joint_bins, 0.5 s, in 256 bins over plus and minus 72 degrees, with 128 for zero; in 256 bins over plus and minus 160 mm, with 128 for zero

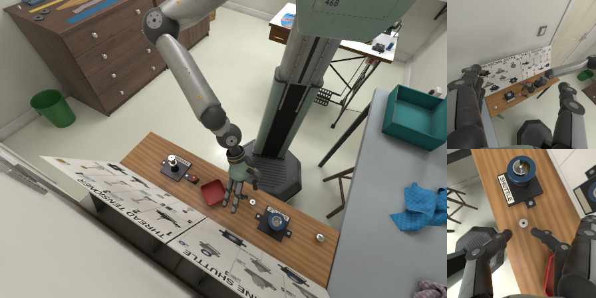R joints 49 55 -88 101 -28 -16 153, 504 -169 59, 32 43 -84, 79 -61 -1, 31, tips 0 -25 145, 23 99 132, 0 24 147, -23 101 131. L joints 102 54 -50 142 -69 3 -129, 432 37 636, 52 -69 -50, -78 -63 5, 126, tips 0 76 145, 23 -74 147, 0 -74 147, -23 -74 147. Torso joints 902. Base. Camera 810 -239 756, -55 -6 -83, -17 98 4

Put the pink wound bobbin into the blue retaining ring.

124 118 128 113 132 131 123 65 128 128 128 128 128 128 128 128 128 128 128 128 128 128 128 128 128 128 128 255 128 128 128 128 128 128 128 128 128 128 128 128 128 128 128 128
